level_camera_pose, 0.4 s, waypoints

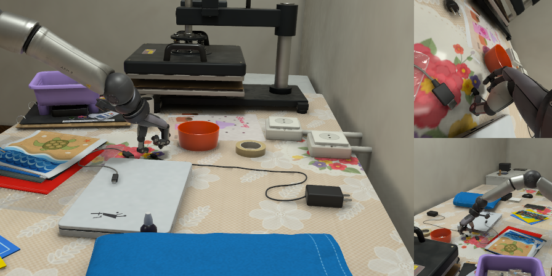R -124 414 998, 3 100 -3, 73 0 68, 19, tips 14 17 90, 14 61 92, 5 36 62, -8 34 55. Camera 430, 1 35 94, 100 -2 0
R469604499503600497573500568019t500500500i500500500m500500500r500500500

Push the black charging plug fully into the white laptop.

R469603499502600495597499526019m500501499
